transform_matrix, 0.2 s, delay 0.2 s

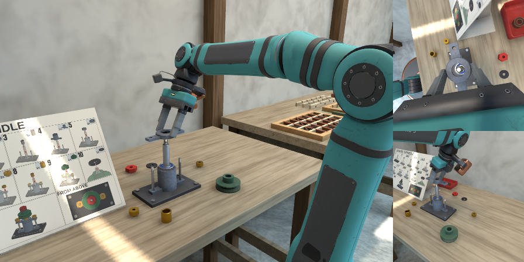R 483 115 199, -7 45 -89, 99 14 0, 58. Base. Camera -325 541 489, 80 -52 -31, -55 -84 0
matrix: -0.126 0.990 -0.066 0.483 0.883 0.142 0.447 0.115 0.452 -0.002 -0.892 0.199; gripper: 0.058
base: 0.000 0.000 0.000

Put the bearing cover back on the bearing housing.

matrix: -0.126 0.990 -0.066 0.482 0.883 0.142 0.448 0.115 0.453 -0.002 -0.892 0.151; gripper: 0.048
